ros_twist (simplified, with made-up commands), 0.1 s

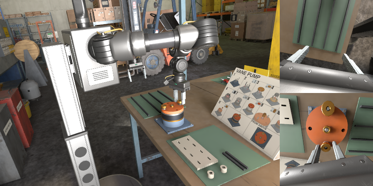R 446 -220 124, 0 0 -100, -18 98 0, 40. L 427 264 148, -2 -25 -97, -100 9 0, 110. Base. Camera -148 -1005 575, 39 85 -37, 89 -45 -11

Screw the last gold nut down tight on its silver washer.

right_twist: {linear: {x: 0.000, y: 0.000, z: 0.000}, angular: {x: 0.00, y: 0.00, z: 1.82}}
right_gripper: {position: 0.040}
left_twist: {linear: {x: 0.000, y: 0.000, z: 0.000}, angular: {x: 0.00, y: 0.00, z: 0.00}}
left_gripper: {position: 0.110}
cmd_vel: {linear: {x: 0.000, y: 0.000}, angular: {z: 0.00}}
